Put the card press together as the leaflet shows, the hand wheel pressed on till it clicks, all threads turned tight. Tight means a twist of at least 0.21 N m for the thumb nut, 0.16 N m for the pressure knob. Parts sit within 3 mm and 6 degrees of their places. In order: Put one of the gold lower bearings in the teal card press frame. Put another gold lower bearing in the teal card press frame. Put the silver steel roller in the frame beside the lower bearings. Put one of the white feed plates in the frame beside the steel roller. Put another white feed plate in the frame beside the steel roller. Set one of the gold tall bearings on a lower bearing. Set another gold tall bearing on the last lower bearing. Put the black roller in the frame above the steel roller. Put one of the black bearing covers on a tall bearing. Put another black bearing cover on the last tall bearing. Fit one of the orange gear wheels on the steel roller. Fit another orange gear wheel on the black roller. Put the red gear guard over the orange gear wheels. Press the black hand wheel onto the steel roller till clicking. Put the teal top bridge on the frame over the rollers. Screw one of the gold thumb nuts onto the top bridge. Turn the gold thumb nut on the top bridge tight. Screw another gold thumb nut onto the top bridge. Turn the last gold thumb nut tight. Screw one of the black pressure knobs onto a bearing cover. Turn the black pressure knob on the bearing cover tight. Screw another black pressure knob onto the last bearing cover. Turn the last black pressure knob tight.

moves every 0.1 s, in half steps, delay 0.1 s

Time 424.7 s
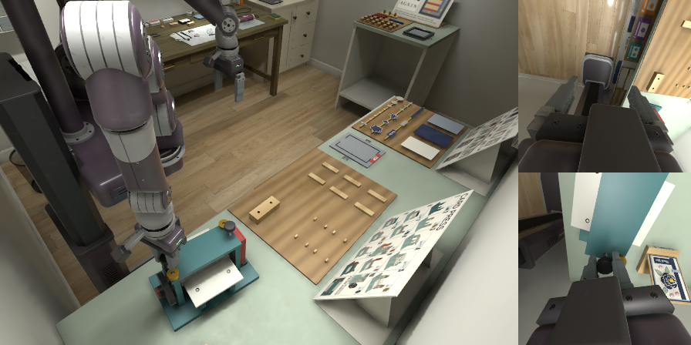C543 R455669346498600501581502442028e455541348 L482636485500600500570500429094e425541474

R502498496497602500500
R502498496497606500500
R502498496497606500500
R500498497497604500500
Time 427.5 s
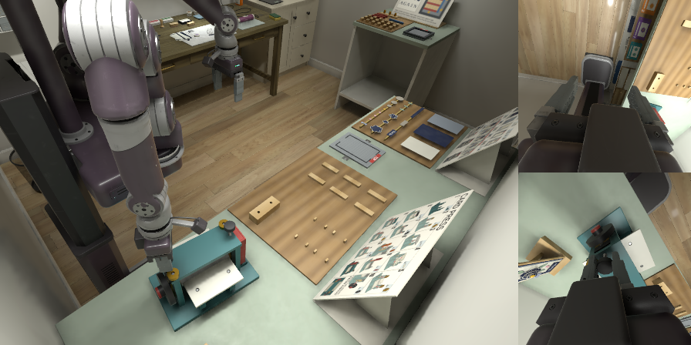C543 R453669346497600501488499599028e453542354 L481636485501600500570499429094e425541474

R514496492498522497500
R514496492498520497500
R516496491498518497500
R516496491498522497500
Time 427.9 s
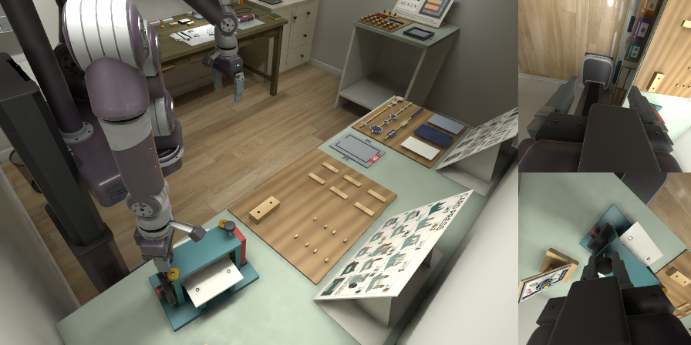C543 R453669346497600501506499600028e453542354 L481636485501600500570499429094e425541474

R516496491498536497500
R515496489495552496500
R515496489495558496500
R515496489496560498500
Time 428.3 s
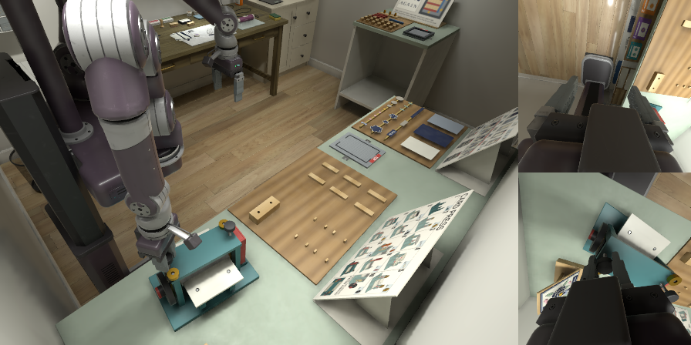C543 R453669346497600501536500593028e453542354 L481636486501600500570499429094e425541474

R513496488496558498500
R513496488495558496500
R512496486495560496500
R512496486495560496500
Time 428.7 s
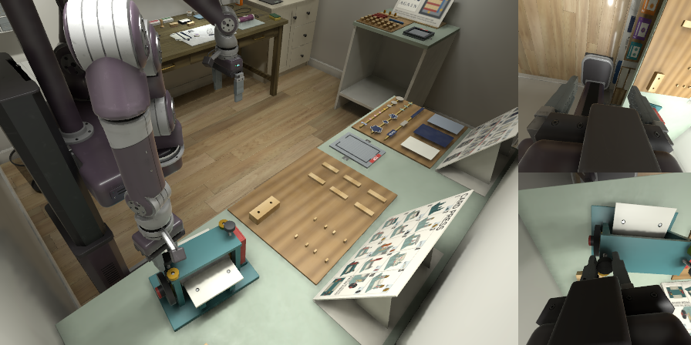C543 R453669347498600502577501563028e453542354 L481636486501600500570499429094e425541474

R512496486496558498500
R511496485496554498500
R511496485496534498500
hold
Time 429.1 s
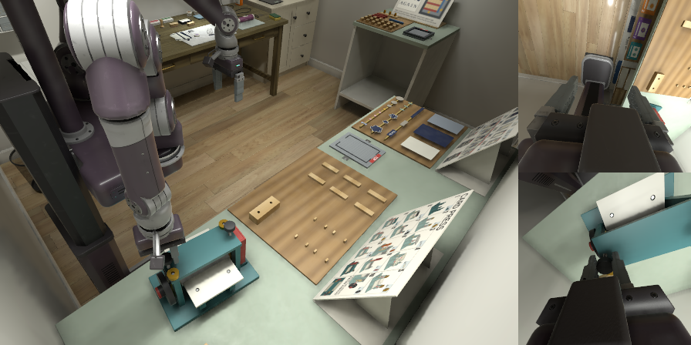C543 R453669347498600502595501531028e453542354 L481637486501600500570499429094e425541474

hold
R503500498500500500500
hold
hold
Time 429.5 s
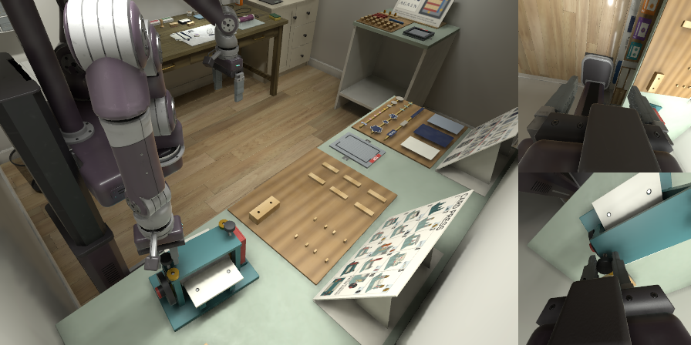C543 R453669347498600502595501530028e453542354 L482636485501600500570500429094e425541474

hold
R501498502500500500500
hold
hold
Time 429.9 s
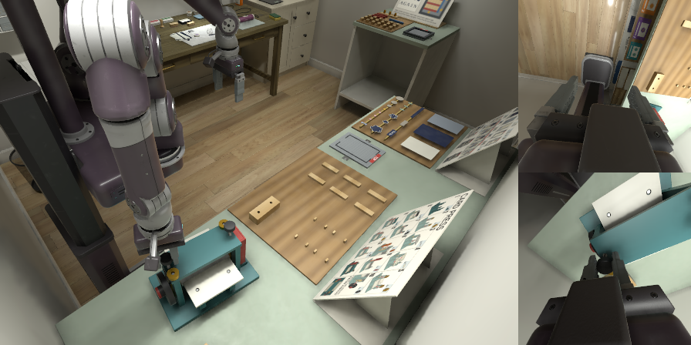C543 R453669347498600503595501530028e453542354 L482637485500600500570500429094e425541474

hold
R500498503
hold
hold
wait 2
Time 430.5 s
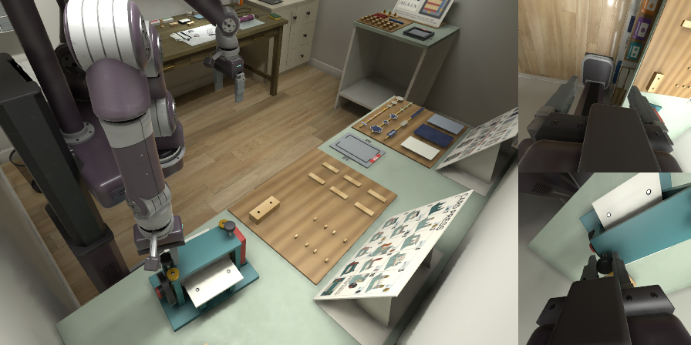C543 R453669347498600503595501530028e453542354 L482636485500600500570500429094e425541474

R505498494497500500511
R511496487494492499500
R507496490496456498500
R502498499499418498500
R498498501500402500500
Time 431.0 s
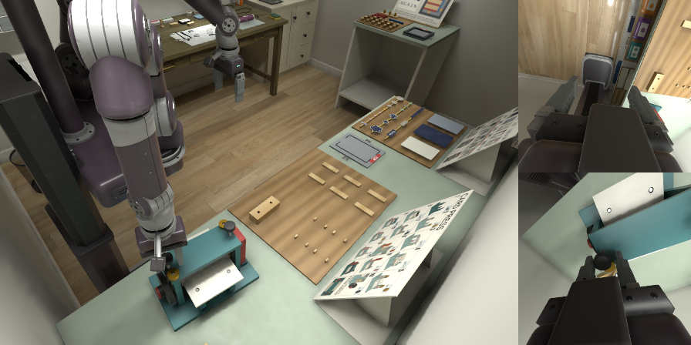C543 R455669345499600500580501560039e453542354 L482637485500600500570500429094e425541474

R498498504500398500500
R498500504501400502500
R500500503501400502500
R500498503500400500500
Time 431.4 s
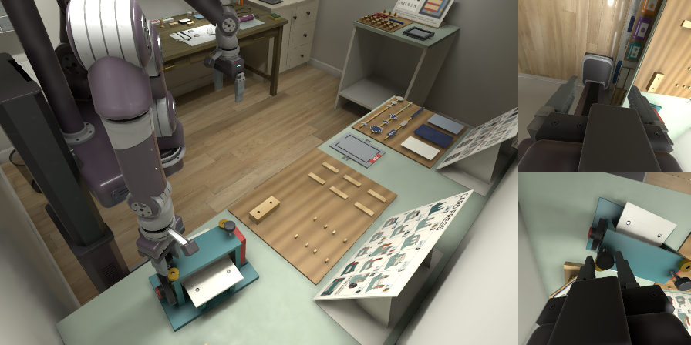C543 R455669345498600500523500597039e454542354 L482637485500600500570500429094e425541474

R500498503500402500500
R497498502500400500500
R497498502500400500500
R497498500500402500500
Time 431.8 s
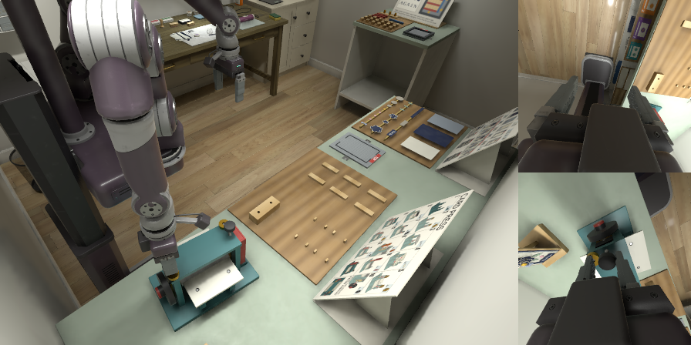C543 R455669345499600500440499580039e453542354 L482637485500600500570500429094e425541474

R497500500500408500500
R497500500500442500500
R499500498500480500500
hold
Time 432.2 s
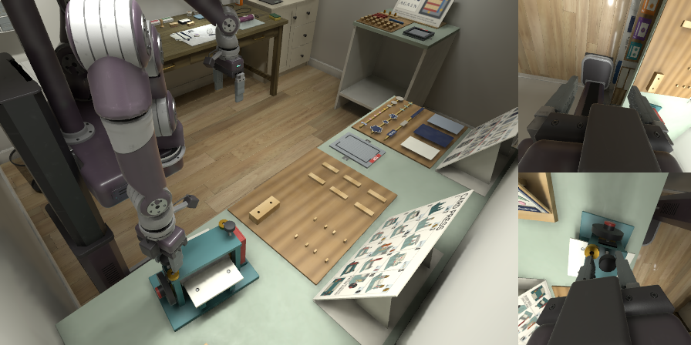C543 R455669345499600500411499545040e453542354 L482637485500600500570500429094e425541474

R500498500
R500498500500502500460
hold
R502498499500506500500
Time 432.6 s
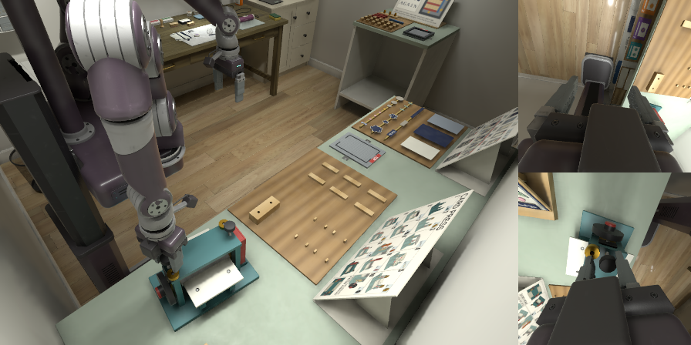C543 R454669346498600501411498545028e453542353 L482636485501600500570500429094e425541474

R508498494497528500500
R508498494497550500500
R508498494499560498500
R507498493499562498500
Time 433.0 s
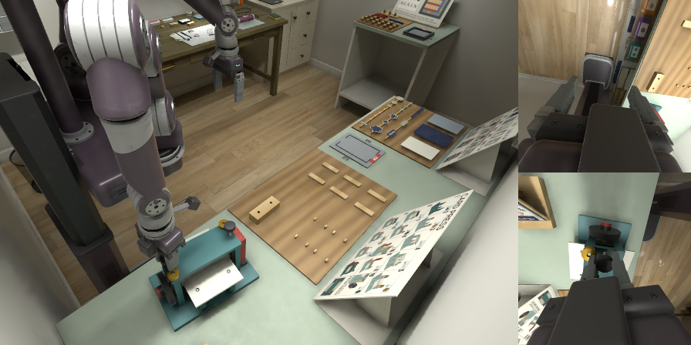C543 R454669346498600500425498566028e454542353 L481636485501600500570499429094e425541474

R507498493499562498500
R507498493498562497500
R507498493498562497500
R507498493498562497500
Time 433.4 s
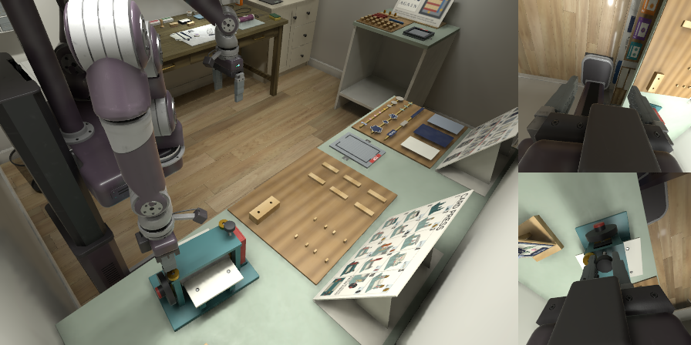C543 R454669346498600501462498593028e453542353 L482636485501600500570499429094e425541474

R507498493496564498500
R507498493496564498500
R507498493496562498500
R507498493496562498500
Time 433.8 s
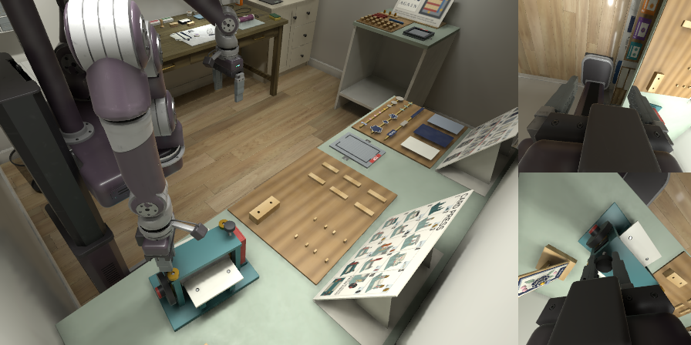C543 R454669346498600501508499600028e453542353 L482636485501600500570500429094e425541474

R507498493496562498500
R507498493496564498500
R507498493496564498500
R507496493496562498500
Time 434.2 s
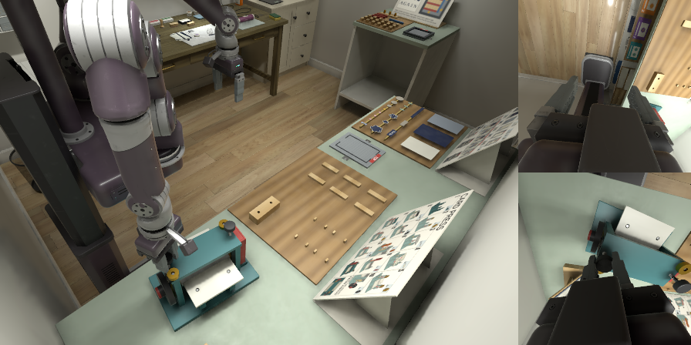C543 R454669346498600501552500585028e453542353 L482636485501600500570500429094e425541474

R507496493497562500500
R507496493497562500500
R507496493496564498500
R507496493494564499500
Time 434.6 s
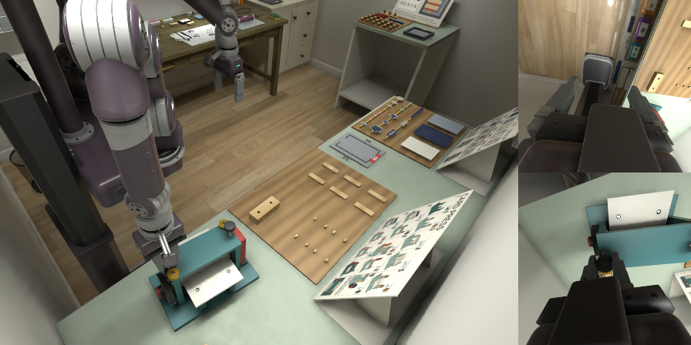C543 R454669346498600502585500553028e453542353 L482636485501600500570500429094e425541474

R507496493496562501500
R507496493497562500500
R507496493497562500500
R507496493497558500500
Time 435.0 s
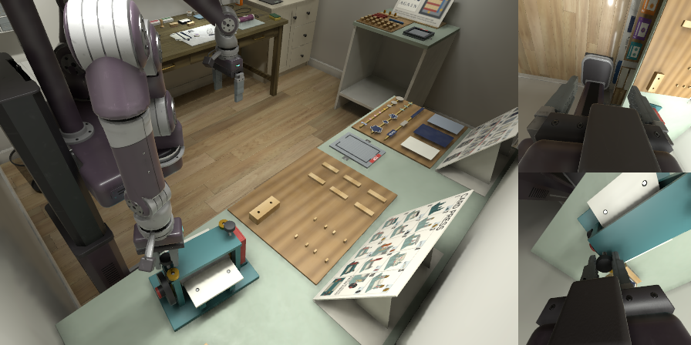C543 R454669346498600501600502509028e453542354 L481636485501600500570500429094e425541474

R509496491497536500500
hold
hold
hold
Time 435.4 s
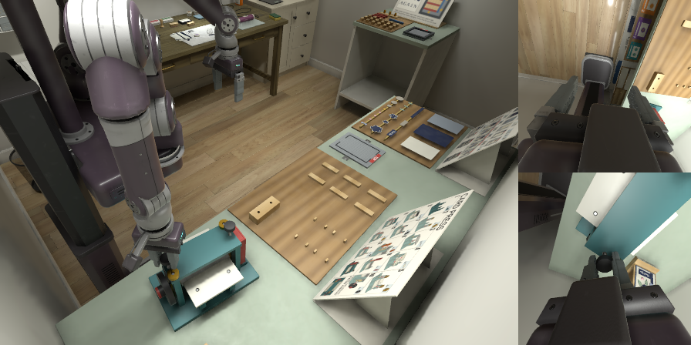C543 R454669346498600501599502488028e453542354 L481636485501600500570499429094e425541474

R503500500500500500500
hold
hold
hold
R501498502500500500500
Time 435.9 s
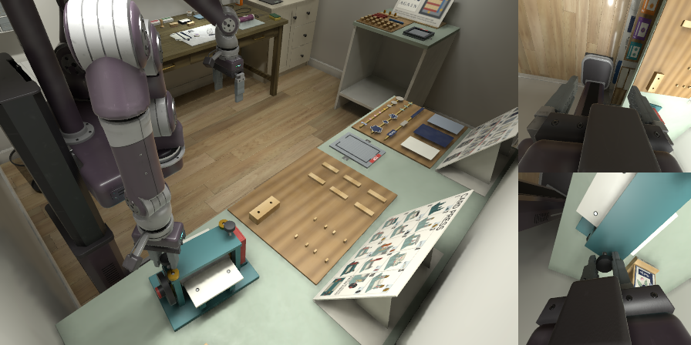C543 R454669346498600501599502489028e453542354 L482636485501600500570500429094e425541474

hold
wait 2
R500498503500500500500
hold
hold
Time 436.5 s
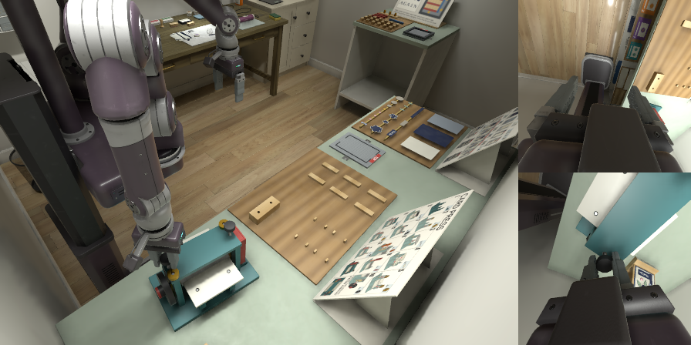C543 R454669346498600502599502490028e453542354 L482636485500600500570500429094e425541474

hold
R503498498497504500511
R508496494497500500500
R508496494497462500500
R503498500500420500500
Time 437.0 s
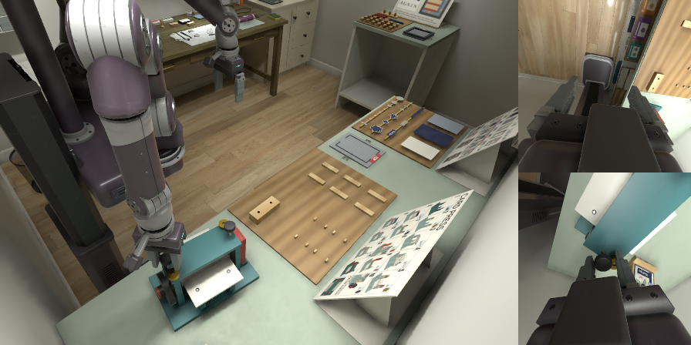C543 R455669345498600500600502494039e453542355 L482637485500600500570500429094e425541474

R500498500500402500500
R498500501500398500500
R498500504501398502500
R498498504501402502500
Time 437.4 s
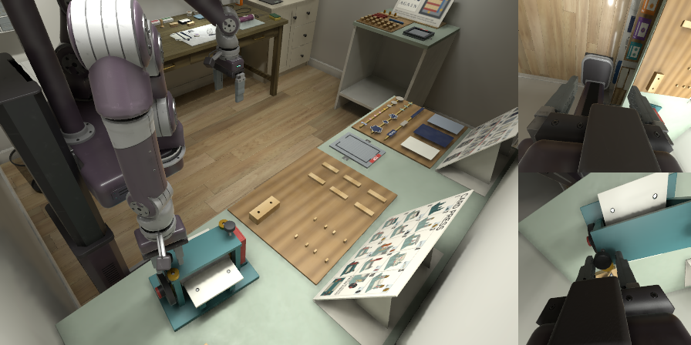C543 R455669345498600500570501572039e454542354 L482637485500600500570500429094e425541474

R500498503500400500500
R500498503500400500500
R498498504500400500500
R497500502500400500500
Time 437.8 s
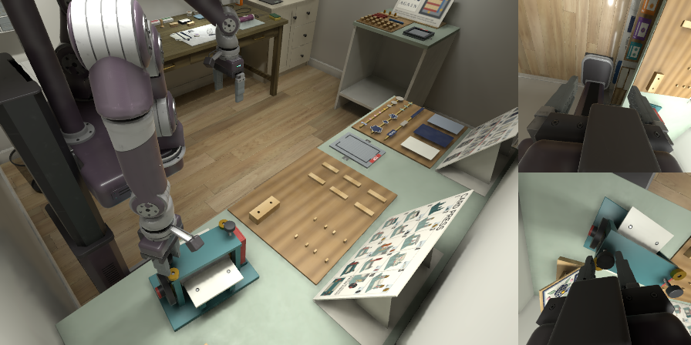C543 R455669345499600500499500600039e454542354 L482637485500600500570500429094e425541474

R497500502501400502500
R498498504501406502500
R498498501500442500500
hold
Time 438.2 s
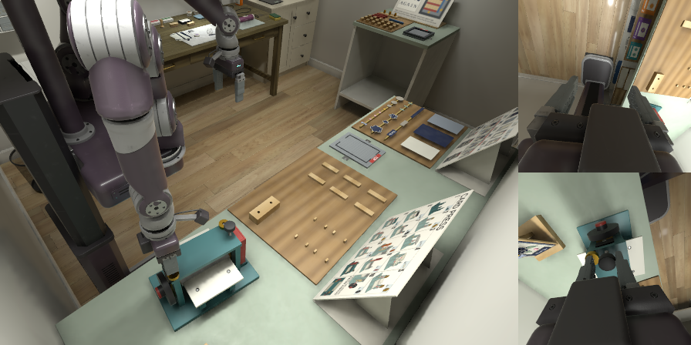C543 R455669345498600500441499581039e454542354 L482637485500600500570500429094e425541474

hold
R498498501500502500461
R498498501500506500500
R503498490499526498500
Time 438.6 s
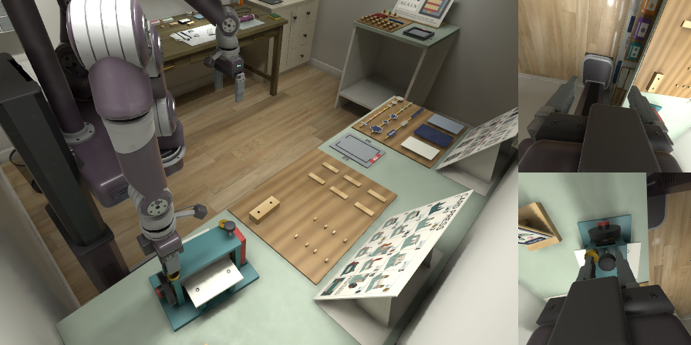C543 R454669346498600500439499579028e454542354 L482637485500600500570500429094e425541474

R503498490499550498500
R503498490497560500500
R503498490497560500500
R503498493497560500500
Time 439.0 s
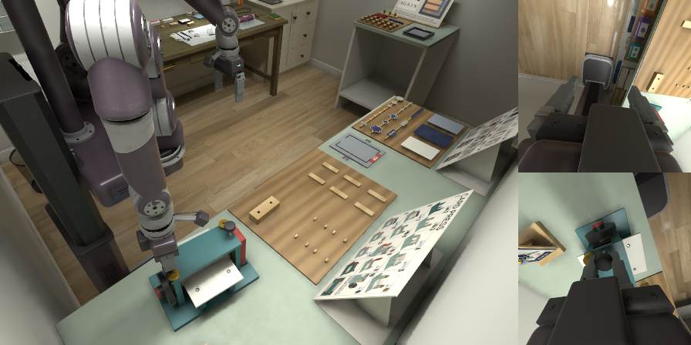C543 R454669346498600501471499596028e454542353 L482637485500600500570500429094e425541474

R503498493497562500500
R503498493497562500500
R503498493496562498500
R503498493496562498500
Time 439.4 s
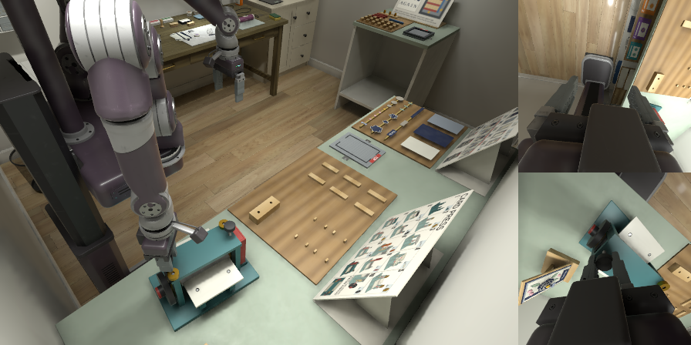C543 R454669346498600501517499599028e454542353 L482637485500600500570500429094e425541474

R503498493497562500500
R504498495497562500500
R504498495497562500500
R504498495497562500500
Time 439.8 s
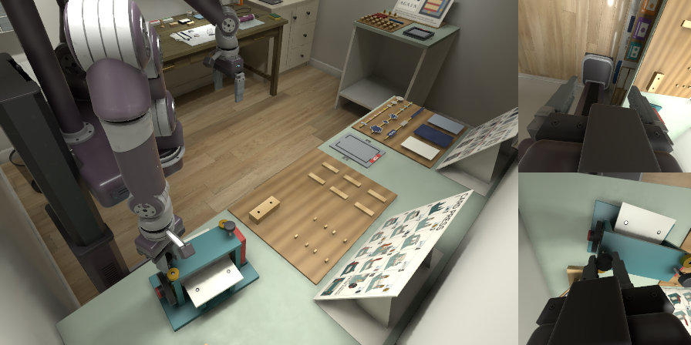C543 R454669345498600501560500580028e454542353 L482636485501600500570500429094e425541474

R504498495497562500500
R505498496497562500500
R505498496497560500500
R505498496497544500500
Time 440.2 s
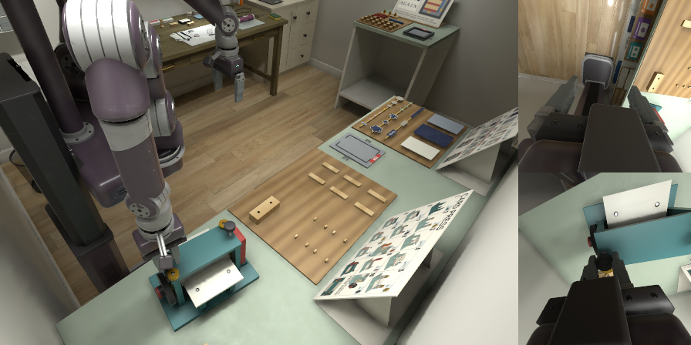C543 R454669345499600501592501540028e453542353 L481636485501600500570500429094e425541474

R506498498497528500500
R506498498497524500500
R506498498497522500500
R508498497497522500500
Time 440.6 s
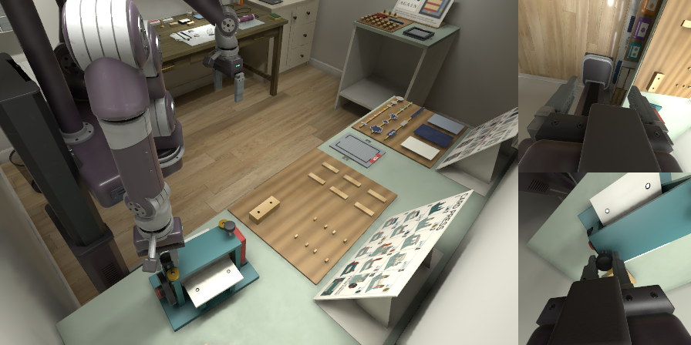C543 R454669345499600501597501524028e453542354 L481636485501600500570500429094e425541474

R508498497497522500500
R508498497497522500500
R508498497500522500500
R508498497500522500500
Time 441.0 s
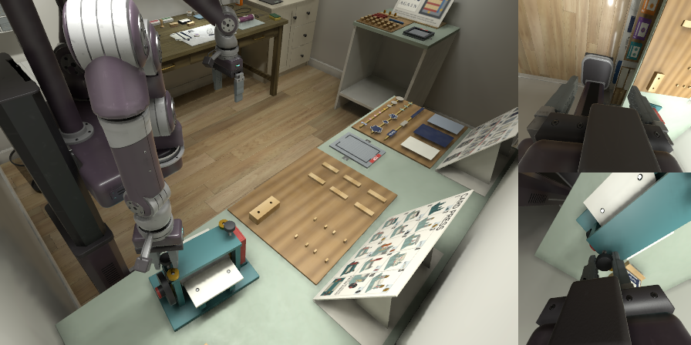C543 R454669345499600500600501509028e453542354 L481636485501600500570500429094e425541474

R508498497497522500500
R508498497497520500500
R508498497497520500500
R508498497499522498500
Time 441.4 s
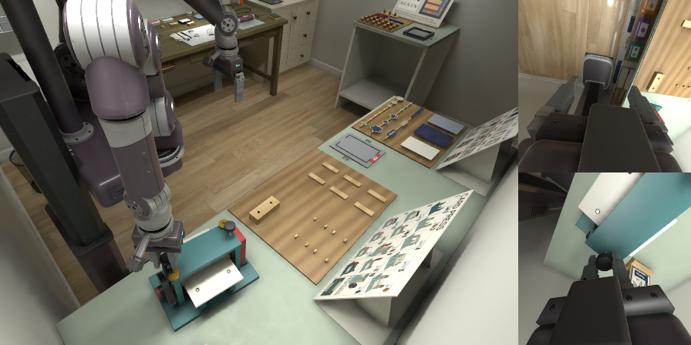C543 R454669345498600501600502494028e453542355 L481636485501600500570500429094e425541474

R509498496499522498500
R509498496499522498500
R510498497499522498500
R510498497499522498500
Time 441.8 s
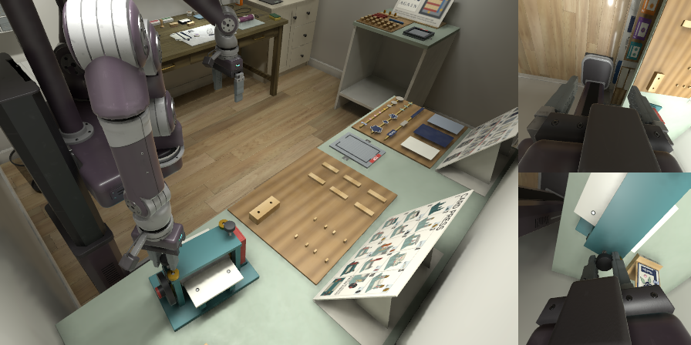C543 R453669345498600501598502478028e453542354 L481636485501600500570499429094e425541474

R510498497499522498500
R510498497499522498500
R510498497499520498500
R510498497499522498500
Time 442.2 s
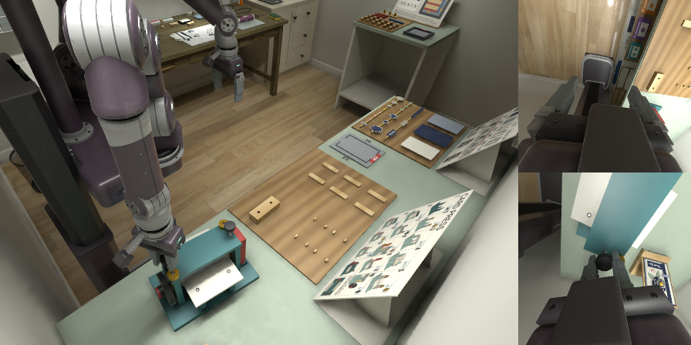C543 R453669346498600501593502463028e453542355 L481636485501600500570499429094e425541474

R512498496499522498500
R512498496499522498500
R512498496498520497500
R512498496496512498500
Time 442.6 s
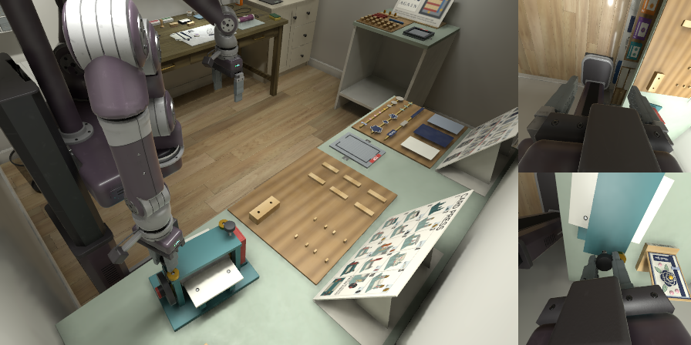C543 R453669346498600501586502448028e453542355 L481636485501600500570499429094e425541474

hold
R512498496499502498500
hold
hold
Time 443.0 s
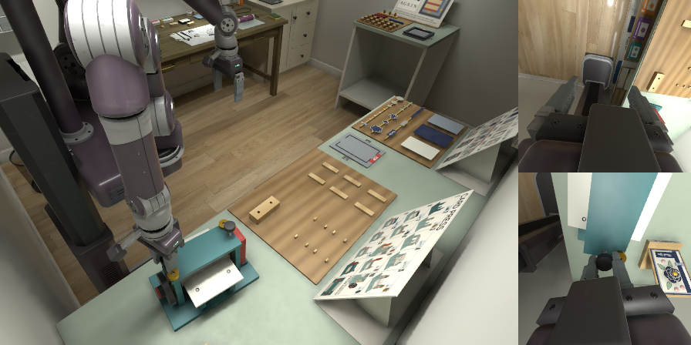C543 R453669346498600501585502447028e453542355 L481636485501600500570499429094e425541474

R504500502500500500500
hold
hold
hold
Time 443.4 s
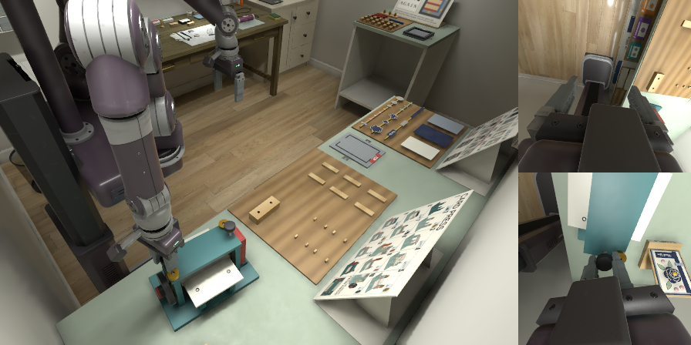C543 R453669346498600501585502448028e453542356 L482636485501600500570500429094e425541474

R501498502500500500500
hold
hold
hold
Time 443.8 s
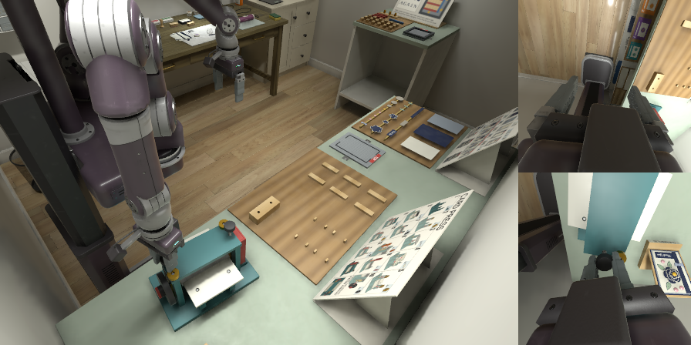C543 R453669346498600501585502448028e452542356 L482636485500600500570500429094e425541474

R500498503500500500500
hold
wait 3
R506498498499502498511
R512498496499498498500
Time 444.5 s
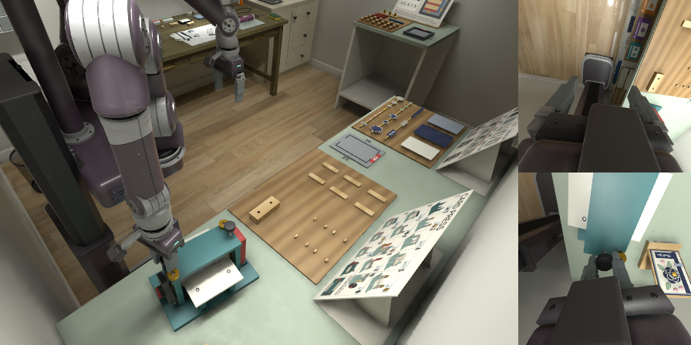C543 R454669345498600500585502448039e453542356 L482637485500600500570500429094e425541474

R507498500500460500500
R503498500500420500500
R503498500500402500500
R502498499500398500500
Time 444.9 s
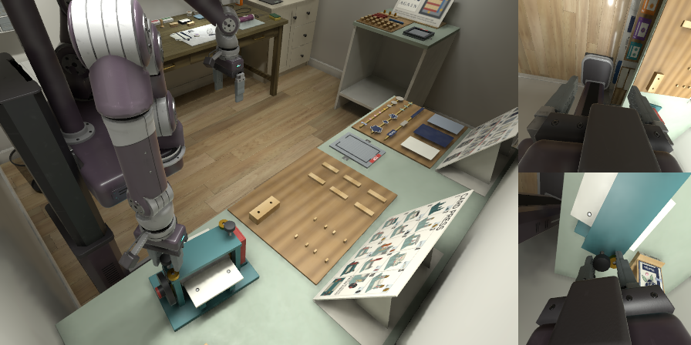C543 R455669345498600500600502495040e454542355 L482637485500600500570500429094e425541474

R500498500500396500500
R500500503502398499500
R498500504502398499500
R498498504500398500500
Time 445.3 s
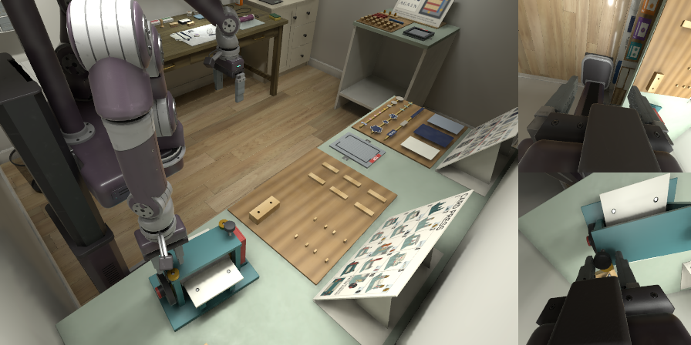C543 R455669345499600500566500575039e453542354 L482637485500600500570500429094e425541474

R498498504500400500500
R498498504500400500500
R497498502500400500500
R498498501500406500500
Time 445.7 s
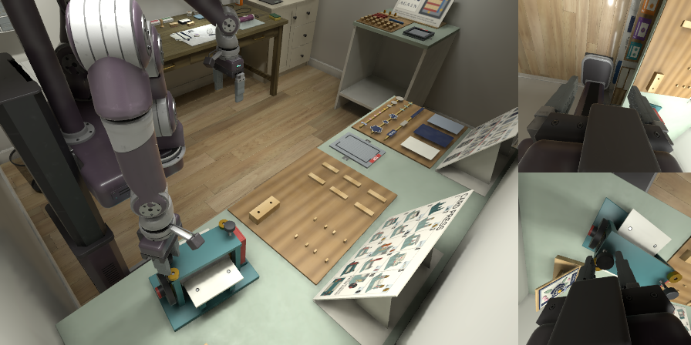C543 R455669345499600500494500600039e453542354 L482637485500600500570500429094e425541474

R498500501500444500500
R498500501500484500500
R498498501500498500500
hold
